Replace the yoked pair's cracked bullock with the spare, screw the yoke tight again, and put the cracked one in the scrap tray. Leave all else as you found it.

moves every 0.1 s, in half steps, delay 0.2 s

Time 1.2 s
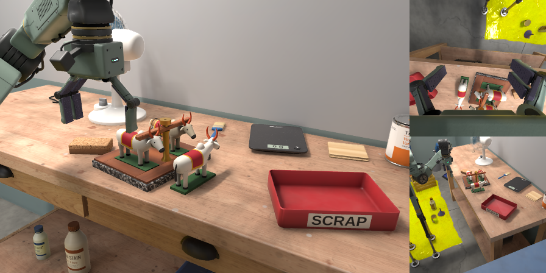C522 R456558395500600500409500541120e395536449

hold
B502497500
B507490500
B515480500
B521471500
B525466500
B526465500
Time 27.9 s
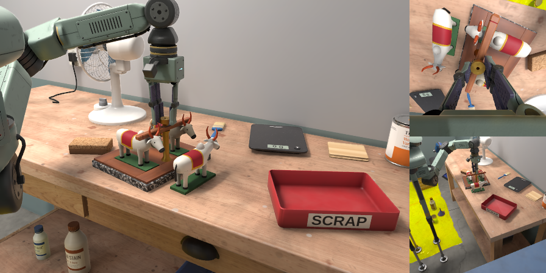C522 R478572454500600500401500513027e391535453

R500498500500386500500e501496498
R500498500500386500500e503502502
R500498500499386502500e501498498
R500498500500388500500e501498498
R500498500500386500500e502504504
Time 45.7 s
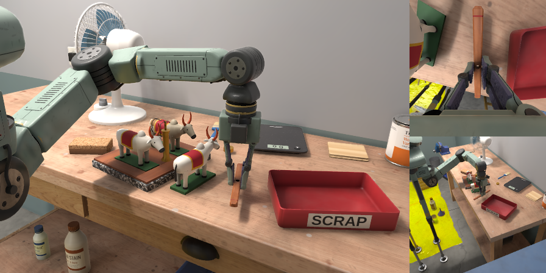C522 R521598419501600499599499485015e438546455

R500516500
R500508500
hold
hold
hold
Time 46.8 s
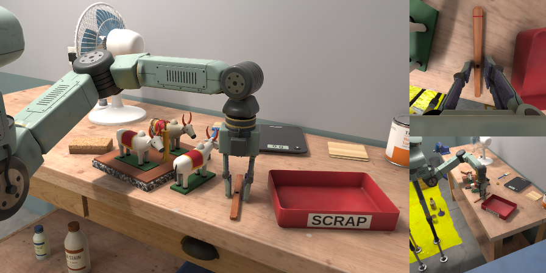C522 R521603419501600500599499485036e438547456

hold
hold
hold
hold
R500494500
R500482500
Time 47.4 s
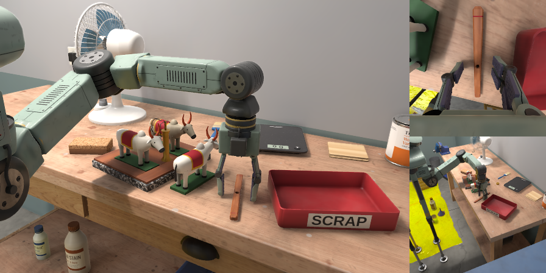C522 R521603419501600500599499485060e438547456

R499460502500506500500
R498434503500518500500
R494412508500532500500
R487402515500546500500e492480494
R477398528500560500500e487486498
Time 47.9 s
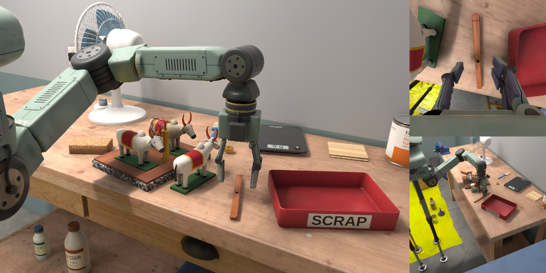C522 R521590420501600500596499473060e438543454

R466402540500570500500
R453416555502574501500
R444434566502578501500
R436454577500582500500e443504518
R433474582500584500500e431502517
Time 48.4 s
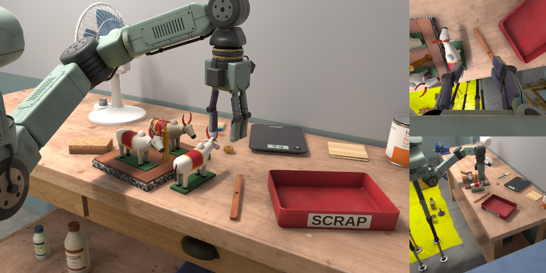C522 R511567431501600500563499422060e430541455

R429486587503584500500e422498512
R429498587503584500500e420500508
R428504586502582501500e423500503
R428506586502580501500e424498499
R429506584502572501500e429494495
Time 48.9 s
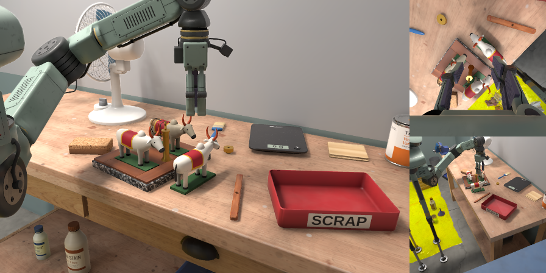C522 R493563453501600499493499400060e411541458

R435512579502562501500e436500496
R442520569502550501500e448512500
R456528554500538500500e455510497
R471532536500526500500e466502495
R484530518502516501500
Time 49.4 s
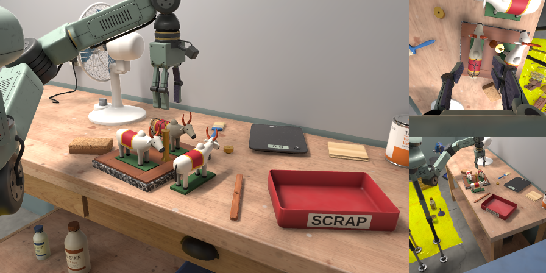C522 R477567472501600499445500417060e395542458

R495522506502510501500
R499514502
hold
hold
hold
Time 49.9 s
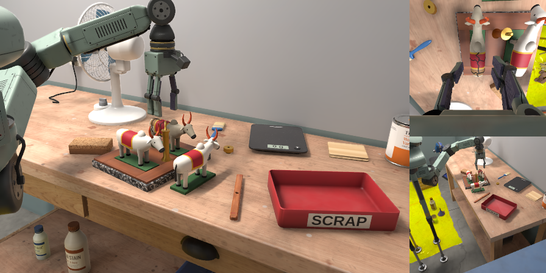C522 R475572475500600499438500422060e392544458

R500510500
R500524500500498500500
R500540500
R500548500
R500546500
R502538501
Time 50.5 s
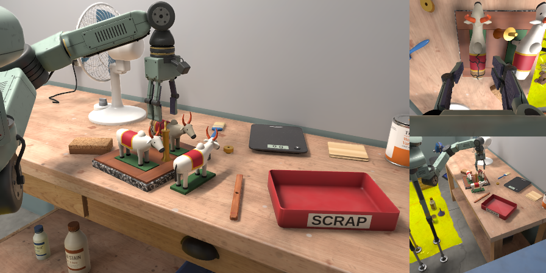C522 R475578475500600500439500421060e390547459

R500530500
R500522500
R500512500
R500506500
hold
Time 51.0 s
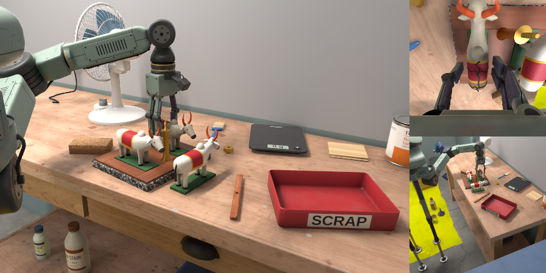C522 R475586475500600500439500421060e389551460

hold
hold
R500500500500500500470
hold
hold
R498498499
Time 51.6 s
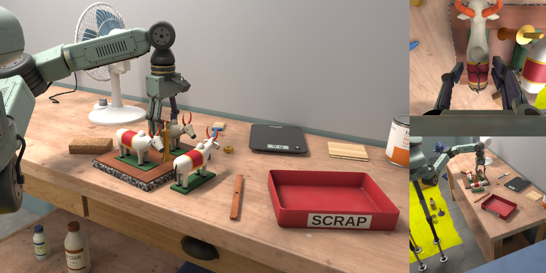C522 R475587475500600500439500421056e389551460

R498486499
R500474500
R513458499502498501500
R527448500502494501500
R557448497500492500500
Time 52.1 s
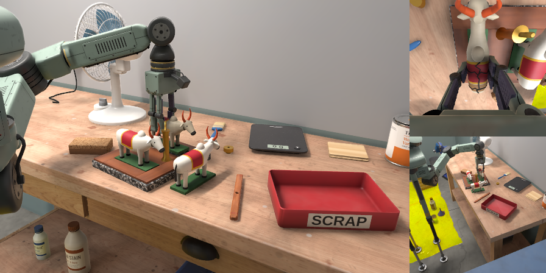C522 R475582475500600500439500421038e390548459

R582458496500490500500
R602474495500486500500
R611482494501484498500
R610492491501484498500
R609494486501482498500
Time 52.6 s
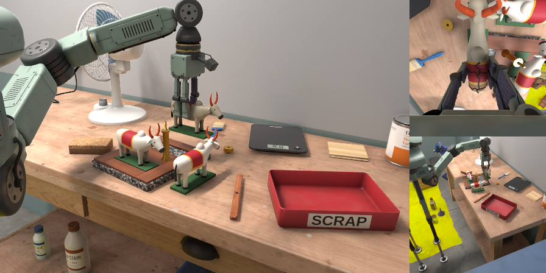C522 R497573474500600499448499415038e413541458

R608496477503480500500
R607496469503480500500
R602496458501480498500
R599496449501480498500
R592496438501480498500
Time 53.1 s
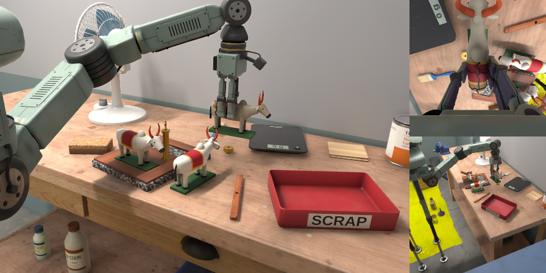C522 R524571467499600499463499407038e441540451

R585496431501480498500
R578496423501480498500
R572496419501480498500
R566496412500480500500
R561496406500482500500
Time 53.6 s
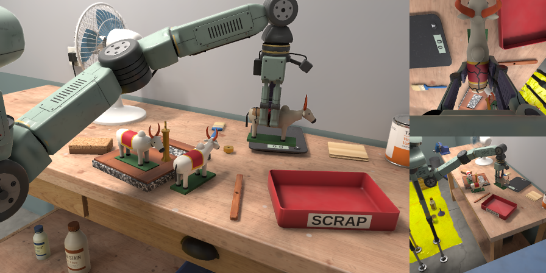C522 R546570449500600500480500402038e462539438

R555496401500482500500
R549494402501484498500
R542498405501486498500
R540506408498488499500
R530518428498492499500
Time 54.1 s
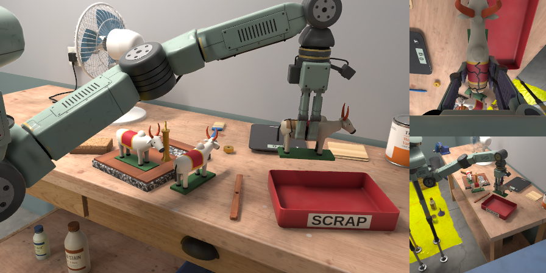C522 R560569424500600500496500400038e475539424

R522528447500494500500
R510532473500496500500
R504528488
R500518500
R500508500
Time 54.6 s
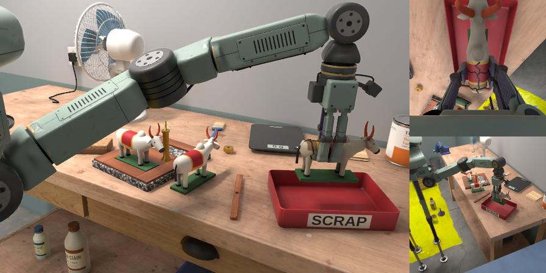C522 R565576412500600500501500400038e479542420

hold
hold
hold
R498510499
R495522496500500497500
R495538496
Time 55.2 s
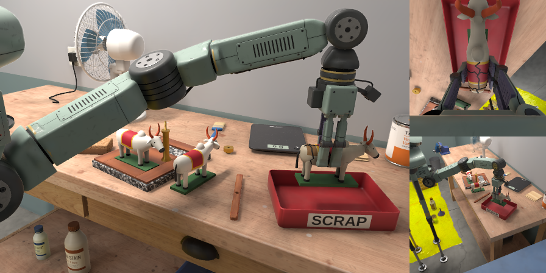C522 R565577412500600500501500400038e479542421

R497546498
R498546499
R500540500
R500528500
R500520500
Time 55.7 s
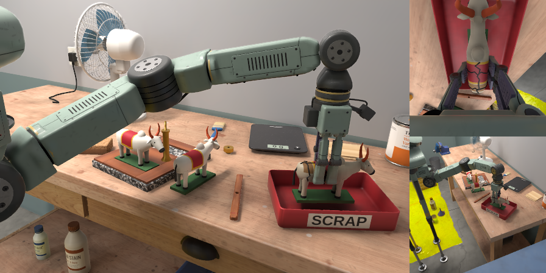C522 R564588411501600500501500400038e476546427

R500512500
hold
R500504500
hold
hold
R500504500500500500522
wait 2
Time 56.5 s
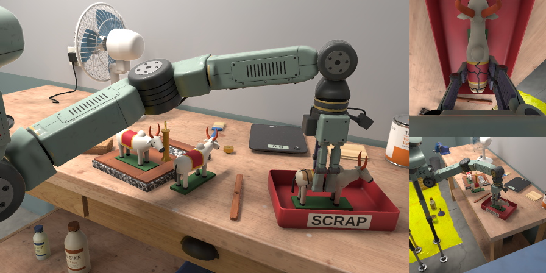C522 R564591411501600500501500400038e476548428

hold
hold
hold
R500492500
R500480500
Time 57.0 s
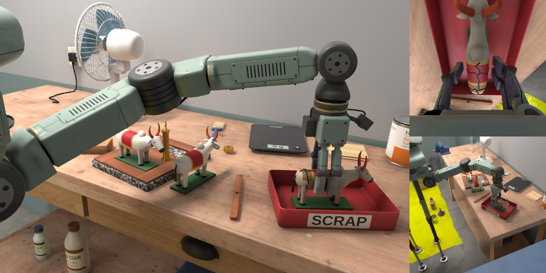C522 R564591411501600500501500400060e476548428

R500462500
R500442500500498500500
R486436505500494500500
R465442511500488500500
R437458521500480500500
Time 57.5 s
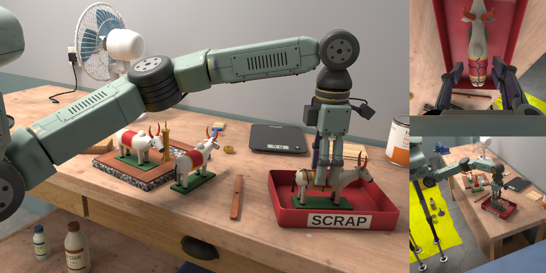C522 R564582411501600499502499400060e476543425

R414470529500470500500
R401480534499462502500
R394488537499458502500
R392492535498454503500e406496565
R391490537499452502500e403502558
